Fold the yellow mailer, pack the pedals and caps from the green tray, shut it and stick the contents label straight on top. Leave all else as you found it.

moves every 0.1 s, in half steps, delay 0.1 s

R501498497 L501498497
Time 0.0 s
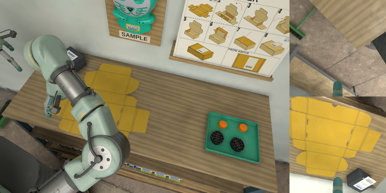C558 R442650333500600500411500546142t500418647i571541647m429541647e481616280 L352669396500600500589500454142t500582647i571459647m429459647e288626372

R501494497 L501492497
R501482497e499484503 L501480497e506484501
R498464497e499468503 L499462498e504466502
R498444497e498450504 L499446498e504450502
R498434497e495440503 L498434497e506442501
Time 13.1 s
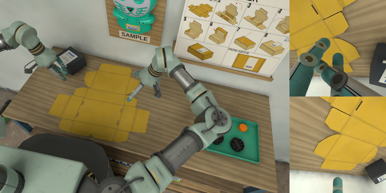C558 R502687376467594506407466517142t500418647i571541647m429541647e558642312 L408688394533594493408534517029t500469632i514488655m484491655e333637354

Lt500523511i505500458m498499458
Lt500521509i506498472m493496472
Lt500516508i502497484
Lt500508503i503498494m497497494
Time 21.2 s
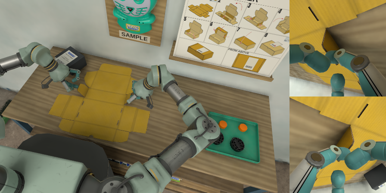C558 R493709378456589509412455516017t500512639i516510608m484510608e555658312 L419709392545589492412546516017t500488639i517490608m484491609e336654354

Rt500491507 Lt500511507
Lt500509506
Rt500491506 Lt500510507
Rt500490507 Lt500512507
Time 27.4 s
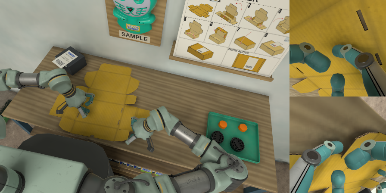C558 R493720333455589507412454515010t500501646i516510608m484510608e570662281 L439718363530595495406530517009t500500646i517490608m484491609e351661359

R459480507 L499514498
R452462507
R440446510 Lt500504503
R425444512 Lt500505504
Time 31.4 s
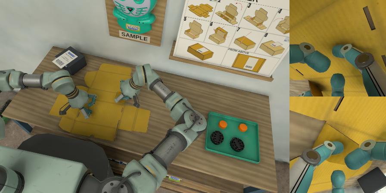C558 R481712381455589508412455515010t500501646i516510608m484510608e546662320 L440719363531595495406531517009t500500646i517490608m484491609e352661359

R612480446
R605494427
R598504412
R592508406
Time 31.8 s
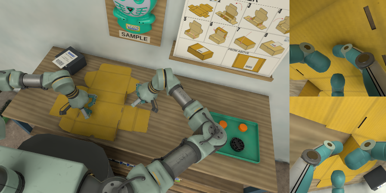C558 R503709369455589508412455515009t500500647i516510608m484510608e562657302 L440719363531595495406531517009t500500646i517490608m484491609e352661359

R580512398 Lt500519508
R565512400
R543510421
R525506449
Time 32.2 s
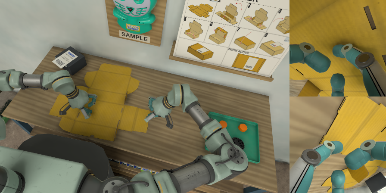C558 R515711354455589508412455515009t500500647i516510608m484510608e570656288 L440719363531595495406531517009t500500646i517490608m484491609e352661359

hold
R502498492 Lt500518508
hold
hold
R497498499
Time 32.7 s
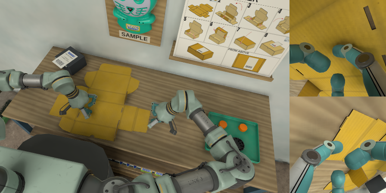C558 R517712349455589508412455515009t500500647i516510608m484510608e572655281 L440719363531595495406531517009t500500646i517490608m484491609e352661359

hold
R496500500
Lt500518508
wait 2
R498512501 L493514497
R498528501 L493516497t500517508
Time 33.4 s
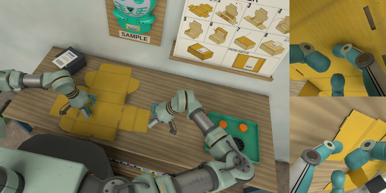C558 R517712349455589508412455515009t500500647i516510608m484510608e572655281 L440719363531595495406531517009t500500646i517490608m484491609e352661359

R499540498 L494520499
R499542498 L494522499
R497530499
R494520502 L496520498
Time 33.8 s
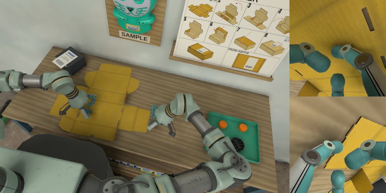C558 R517719349455589507412455515009t500500647i516510608m484510608e571657281 L440719363531595495406531516011t500497645i517490608m484491609e352661359

R486508504 Lt500520510
R481504503 Lt500521510
R476502503 Lt500522510
R476500503t500496502 Lt500523510
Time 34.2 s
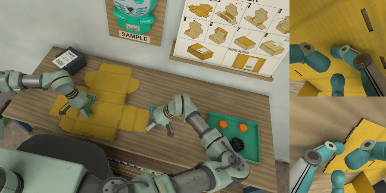C558 R514720350455589508412455515011t500503645i516510608m484510608e571659283 L439719363531595495406531516011t500496645i517490608m484491609e351661359

hold
Rt500497502 Lt500524510
Rt500498502 Lt500524510
hold
Lt500525510
hold
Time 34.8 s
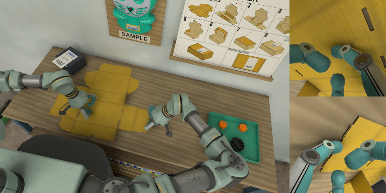C558 R514719350456589508412455516009t500499647i516510608m484510608e570659283 L440719363531595495406531516011t500498645i517490608m484491609e351661359

R488498500
R488488500t500499501 Lt500525510
R487480501 Lt500526510
R485474502
R482468502t500504498
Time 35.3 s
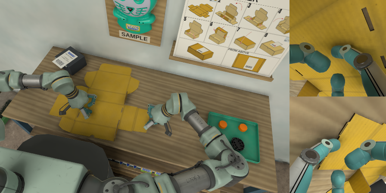C558 R513717350456589507412455516013t500494650i516510608m484510608e570658284 L440719363531595495406531516011t500498645i517490608m484491609e351661359

R478464502
R474462504
R468464506 Lt500526510
R464466506
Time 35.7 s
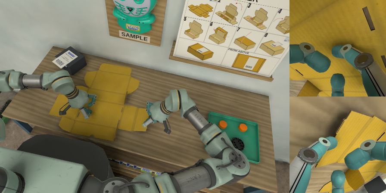C558 R511712351456590508412455516016t500490651i516510608m484510608e570657285 L440719363531595495406531517010t500499646i517490608m484491609e351661359

R459472507t500511495
R463482505t500514494
R469492503t500516493
Rt500516493
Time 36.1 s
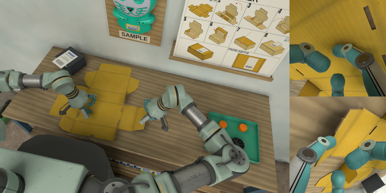C558 R508706351457590508412456516015t500491651i516510608m484510608e570655287 L440719363531595495406531517009t500500646i517490608m484491609e351661359

Rt500516491
hold
Rt500504497
Rt500501500 Lt500525510
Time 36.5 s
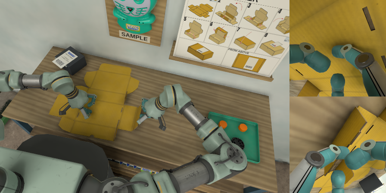C558 R505707352455589507412455515016t500511640i516510608m484510608e569656288 L440719363531595495407531516010t500499645i517490608m484491609e351661359

Rt500492505
Rt500489507
hold
R500496500
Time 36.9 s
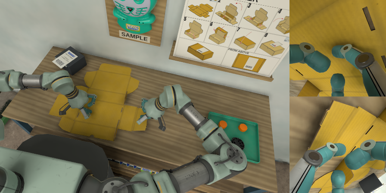C558 R505707351455589507412455515011t500503645i516510608m484510608e569656288 L440719363531595495406531516010t500499645i517490608m484491609e352661359

Rt500498501
hold
hold
R530504495
R557514490
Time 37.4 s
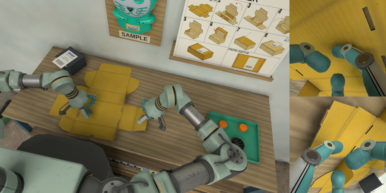C558 R505707351455589508412455515009t500500647i516510608m484510608e569656288 L440719363531595495406531517010t500499645i517490608m484491609e352661359

R568540488
R550560490 Lt500526510
R525564494
R509550499
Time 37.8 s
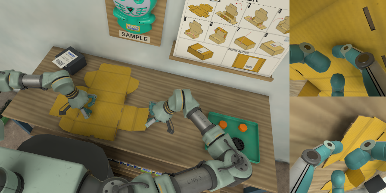C558 R516714350455589507412454515009t500500647i516510608m484510608e571657282 L440719363531595495406531517009t500499645i517490608m484491609e352661359

R498526501 Lt500525510
hold
R497500499
hold
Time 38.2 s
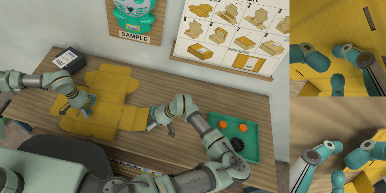C558 R516719350455589508412455515009t500500647i516510608m484510608e571659282 L440719363531595495406531517009t500499645i517490608m484491609e352661359

Lt500524511
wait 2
R497500499 Lt500526510
Lt500526510
hold
Lt500527510
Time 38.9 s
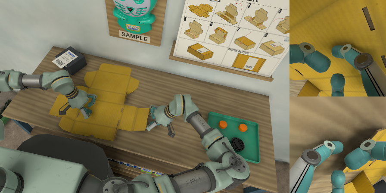C558 R516720349455589508412455515009t500501646i516510608m484510608e571659282 L440719363531595495406531517010t500499646i517490608m484491609e352661359

R498500501
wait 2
R485500502t500498501e498498508 L496516498
R474500504 L496510498
R464500506
R465498508 Lt500525510
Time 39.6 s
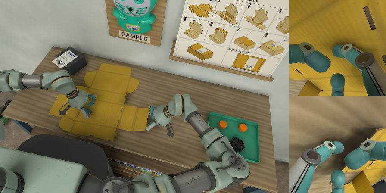C558 R514720350455589508412455515010t500501646i516510608m484510608e570659283 L440719363531595495406531517009t500501646i517490608m484491609e352661359

R465482505 Lt500523509
R466462502t500497502
R465444501t500499501 Lt500522509
R461438501t500501500
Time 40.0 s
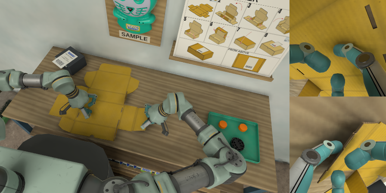C558 R508716351455589507412455515010t500499648i516510608m484510608e570658286 L440718363531595495406531517010t500501647i517490608m484491609e352661359

R446436504t500502499 Lt500521509
R430436506
R415442508t500502498
R409452510t500503498 Lt500523508
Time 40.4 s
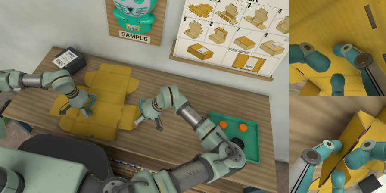C558 R499705352455589508412455515010t500498648i516510608m484510608e567656293 L440718363531595495406531517009t500500647i517490608m484491609e352661359

R407466509 Lt500522508
R413480508
R424490508 Lt500522508
R448498504
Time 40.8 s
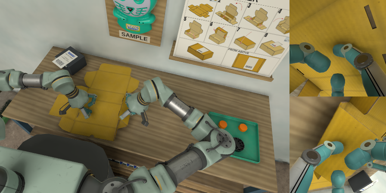C558 R484699354455589508412455515010t500502645i516510608m484510608e561657304 L440718363531595495406531517009t500500647i517490608m484491609e352661359

R502498496
R555490489t500498501 Lt500522508
R583462485501500497500t500497502 Lt500521508
R573432485499498491500t500496502
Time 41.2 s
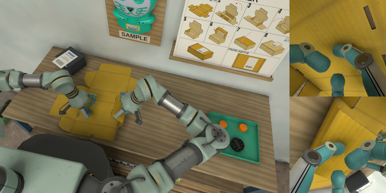C558 R485698353455589508412455515011t500503645i516510608m484510608e564655300 L440719363531595495406531517009t500500646i517490608m484491609e352661359

R521418492499490479500t500497502
R470426498499480468500e462422578
R435456506502460461500t500501500
R428482510505442459500 Lt500519508
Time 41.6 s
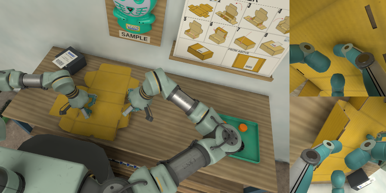C558 R489686351466594505406466509010t500499647i516510608m484510608e560643309 L440718363531595495406531517010t500501647i517490608m484491609e352661359

R430502509506430461500 Lt500519508
R432508508507428462500 L493510500
R433514507509428466500 L485496507500500500500
R435522510513430473500 L475480520499500498500
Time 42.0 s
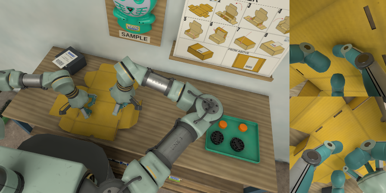C558 R479686353486599499404487474009t500500647i516510608m484510608e549635322 L440719363531595495406531517009t500500646i517490608m484491609e352661359

R441538516524430482500 L454464543498498494500
R446552522533430496500 L433456563498498489500
R449562525538428504500 L417462578499498487500t500505501
R450566526540428508500 L409472584498500485500t500487495
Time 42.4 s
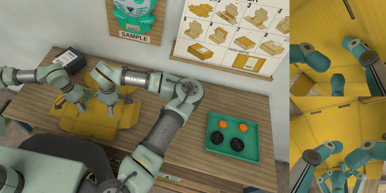C558 R468692356498600509424504436009t500500647i516510608m484510608e537632332 L434714370534594494407534516021t500518654i517490608m484491609e345658358

R452568528540428508500 L405484589498500485500t500484494
R456572528538434507500 L406492588498500485500t500485494
R471584525525454506500 L425508576t500492496
R488596522 L449524558498500494500
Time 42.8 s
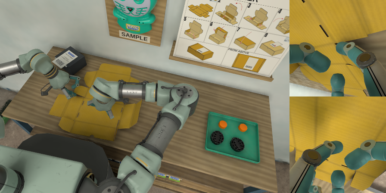C558 R458706363484594530461522411009t500500647i516510608m484510608e536644332 L416711387543590492411544515011t500503648i517490608m484491609e331655351

R501586513504494502500 L475524532
R505562504
R503530498 L500500500
Rt500498501
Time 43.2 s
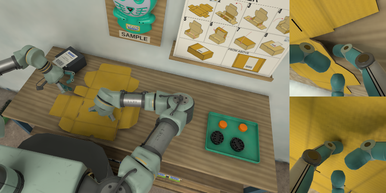C558 R458718366481593532466525409010t500502646i516510608m484510608e536652330 L411714393545589492412546515009t500500647i517490608m484491609e332657351

Rt500497502
hold
Rt500497502
hold
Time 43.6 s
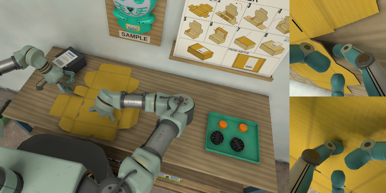C558 R458718366481592533466526409010t500502645i516510608m484510608e536653330 L411714393545589492412545515009t500500647i517490608m484491609e332657351

Rt500496503
L502500499
L502520499
Rt500495504 L506538498
L517536497
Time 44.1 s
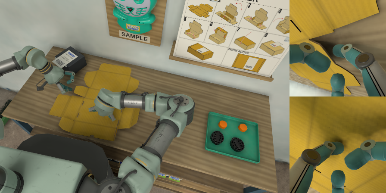C558 R458718366481592533466525409010t500502645i516510608m484510608e536653330 L411717393545589492412545515009t500500647i517490608m484491609e332658351

L530514495
Rt500494504 L541486493
L546468490
L556450488
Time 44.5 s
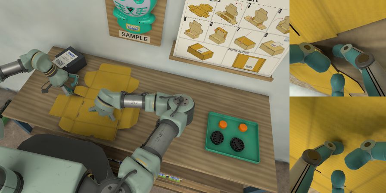C558 R458718366481592533466525409010t500502645i516510608m484510608e536653330 L416718392545589492412545515009t500500646i517490608m484491609e335660352

Rt500493505 L571442486
L589456484
Rt500492505 L595484482
L588520482500502500500
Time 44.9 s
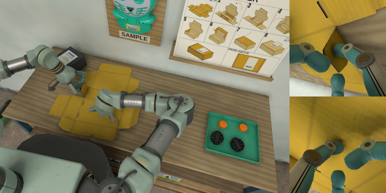C558 R458718366481592533466525409010t500502646i516510608m484510608e536653330 L428710390545589492412545515010t500502647i517490608m484491609e341657356

L571540486t500498499
L544544491
Rt500491505 L514526496t500498500
L470488505
